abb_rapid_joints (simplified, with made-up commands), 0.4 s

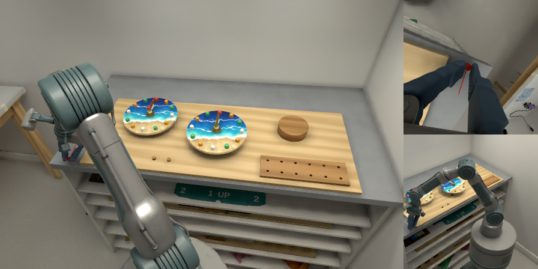R joints -51 26 104 24 41 21, 346 489 31, -8 33 -94, -21 92 33, 12. Torso joints 49. Base. Camera -201 -171 789, 68 19 -71, 21 -98 -5
MoveAbsJ [-50.6,25.5,104.0,24.1,40.7,20.6], v10, fine, tool0;
g_MoveTo 12.2;
Set_torso [49.4];
Set_base [0.0,0.0,0.0];

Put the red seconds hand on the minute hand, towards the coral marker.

MoveAbsJ [-49.5,23.7,104.4,23.6,42.4,20.3], v50, fine, tool0;
g_MoveTo 11.6;
